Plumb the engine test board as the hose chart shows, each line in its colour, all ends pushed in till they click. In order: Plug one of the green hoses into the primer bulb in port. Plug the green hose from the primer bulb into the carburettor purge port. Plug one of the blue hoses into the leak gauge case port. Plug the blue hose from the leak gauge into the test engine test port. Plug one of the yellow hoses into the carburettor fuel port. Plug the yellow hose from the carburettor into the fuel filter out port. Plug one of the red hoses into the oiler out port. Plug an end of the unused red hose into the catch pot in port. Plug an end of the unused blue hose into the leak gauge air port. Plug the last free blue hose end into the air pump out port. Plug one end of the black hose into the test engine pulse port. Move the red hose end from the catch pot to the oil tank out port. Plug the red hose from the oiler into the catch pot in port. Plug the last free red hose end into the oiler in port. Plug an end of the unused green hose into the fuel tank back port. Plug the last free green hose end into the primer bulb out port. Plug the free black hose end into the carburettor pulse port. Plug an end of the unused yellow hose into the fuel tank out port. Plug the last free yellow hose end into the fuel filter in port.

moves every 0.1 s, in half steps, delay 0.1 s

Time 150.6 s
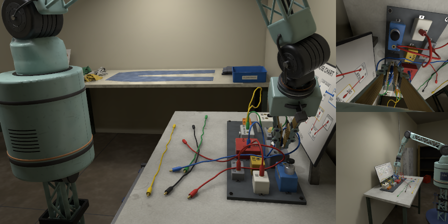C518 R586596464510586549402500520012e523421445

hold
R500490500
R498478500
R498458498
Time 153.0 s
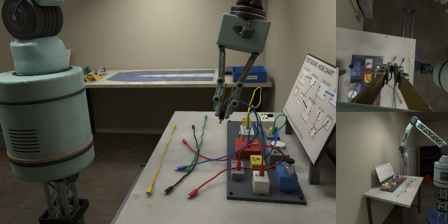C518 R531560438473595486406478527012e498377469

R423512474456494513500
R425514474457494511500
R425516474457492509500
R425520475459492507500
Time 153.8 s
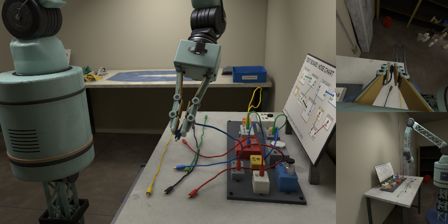C518 R501570428470572437405486529012e518395484

R479574497469490499500
R488574502473492498500
R492576503475492498500
R495576505477490496500
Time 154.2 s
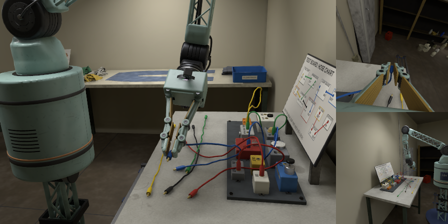C518 R497584427474557422404492526012e535422493

R497578505477490496500
R499580506481490495500
R499582504485492496500
R498570502
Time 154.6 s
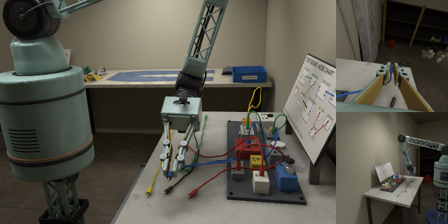C518 R497600428480545413402499522012e546452502

R500554500498496498500
R500542500
R500536500
R500534500
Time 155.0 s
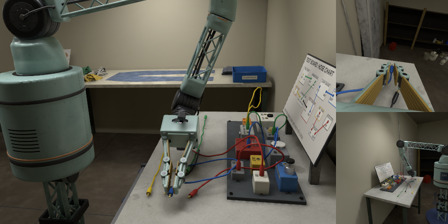C518 R497611428482542411402500520012e549464503

R500530500
R500526500
R500520500
R500516500
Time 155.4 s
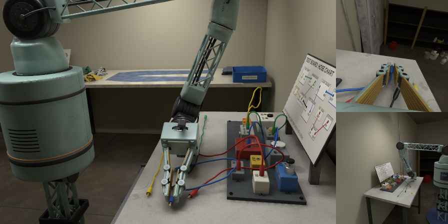C518 R497617428482543411402500520012e550470503

R500512500
R500508500
R498504500500500500513
hold
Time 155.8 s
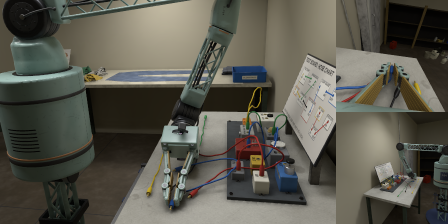C518 R497620428482543411402500520012e550472503

R500500500
hold
R500498500500500500526
R500490500
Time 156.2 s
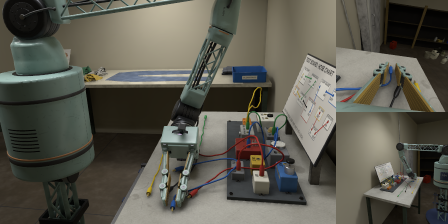C518 R497620428482543411402500520029e550472503

R500480498
R499464496
R499454492
R499458494
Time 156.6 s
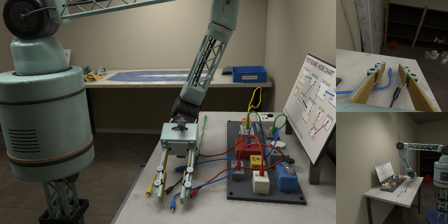C518 R496614428483543411402500519052e549465502

R497472494500502500500
R500486498
hold
hold
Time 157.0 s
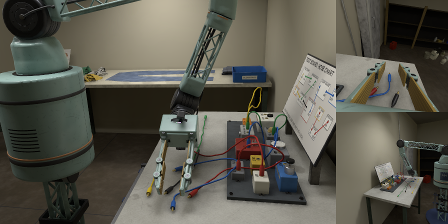C518 R496609427482544412402500520052e548460501

hold
hold
R502500500500498500500
R502500500500494500500
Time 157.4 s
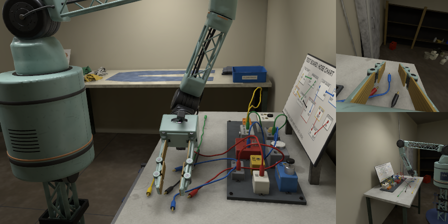C518 R496609427482543412402500520052e548460501

R500500502498490500500
R500500502498488500500
R502502502498490500500
R504502501498492500500
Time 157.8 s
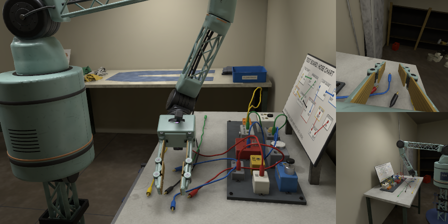C518 R497609427489543410401500513052e549463503

hold
hold
hold
hold
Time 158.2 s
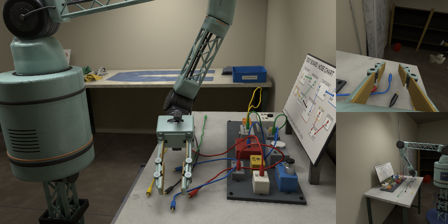C518 R497609427490542410401500511052e549464504

hold
R500508500500500500470
R500516502
R499530506
R499538508
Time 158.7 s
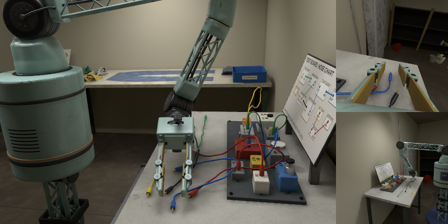C518 R497612428490542410401500511041e550468504

R501538506
R500530502
R500524500
R500516500
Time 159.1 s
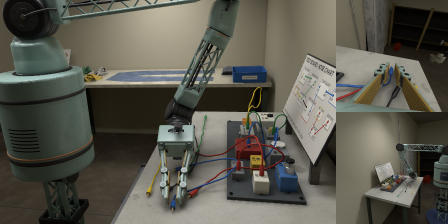C518 R497619428490541409401500511022e551475506

R500508500
hold
hold
R500500500502500500478
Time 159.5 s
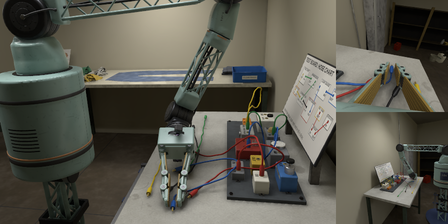C518 R497620428490542410401500511022e551476505

hold
hold
hold
hold
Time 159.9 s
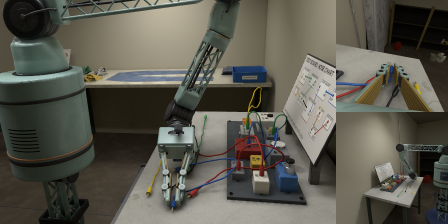C518 R497620428490542410401500511013e551475505

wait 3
R500492500
R500478500
R500458502
R503438504502502502500
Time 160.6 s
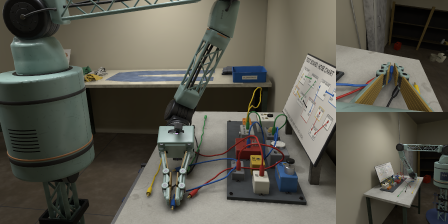C518 R497617429490543410401500511012e550471505

R508424509509506503500
R512418512513508506500
R517420520517510507500
R525426530519512505500
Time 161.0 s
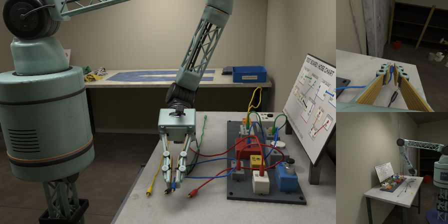C518 R499602431487549414401497513012e544444504

R530430536521512505500
R535434543523512506500
R540438550527512506500
R546440559529514505500
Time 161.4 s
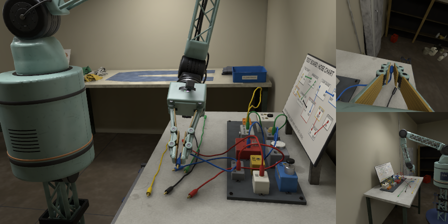C518 R505588438480560423402491519012e532416504

R549438563533512503500
R553438563537512502500
R556440562540512500500
R566446558542512499500
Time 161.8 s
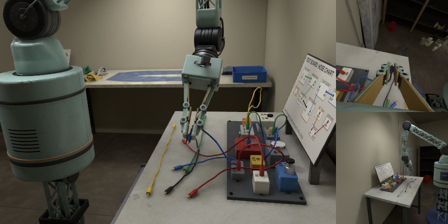C518 R515575451473575439404484523012e517392502

R581454548544512497500
R591464538544510495500
R599476525545508491500
R604488516545508489500
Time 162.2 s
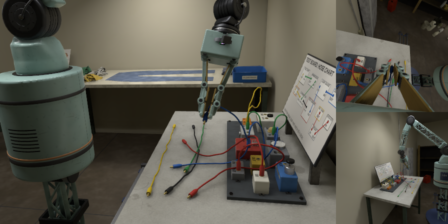C518 R531565461471589464405479525012e508382493

R608494507544506485500
R608496505544506483500
R608498505542504481500
R610498505541504479500
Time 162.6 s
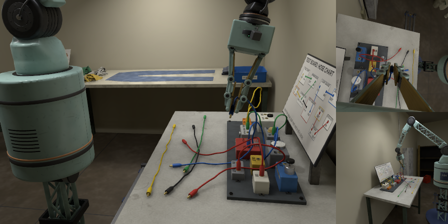C518 R552564463477597491405479523012e508384480

R612502506541504477500
R612506506541504475500
R608528507540504473500
R598554507538504472500
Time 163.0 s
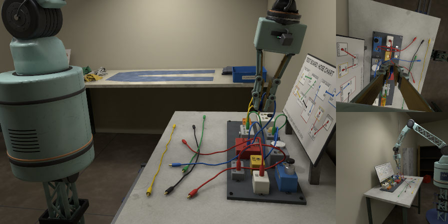C518 R574564464488598517403485520012e512392468

R571584503536504470500
R540598500530504471500
R518594497523506476500
R505580495512504484500
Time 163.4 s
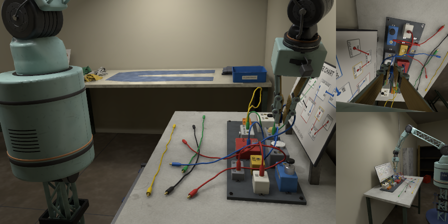C518 R586581465503593537402496518012e519408455

R500566498505502491500
R500556498
R502544500
R502536500
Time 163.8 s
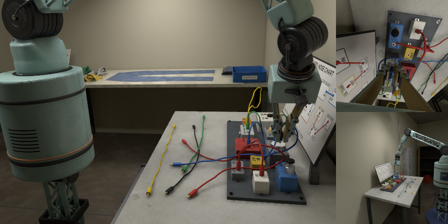C518 R586594464508591541402500519012e523417452

R500528500
R500526500
R500520500
R500516500
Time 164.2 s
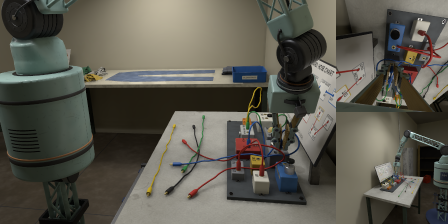C518 R586600464508591541402500520012e525421451

R500510500
R500508500
hold
hold
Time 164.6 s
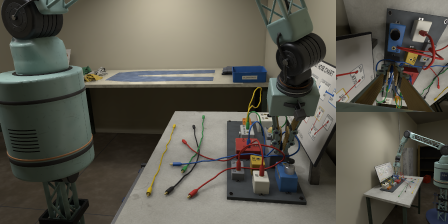C518 R586601465508591541402500520012e525421451

hold
R500516500
R500524500
hold
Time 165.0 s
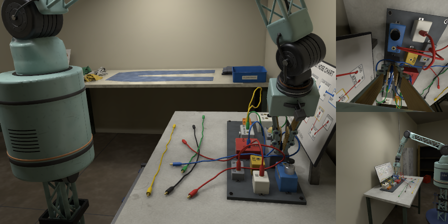C518 R586601465508591541402500520012e526422450

R500518500
hold
hold
R500504500
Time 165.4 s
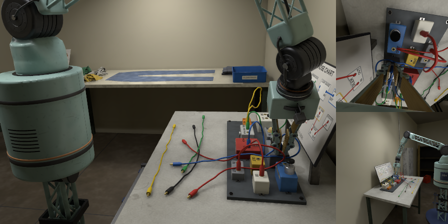C518 R586603465508591541402500520012e526423450

R500500500498500500510
hold
hold
hold
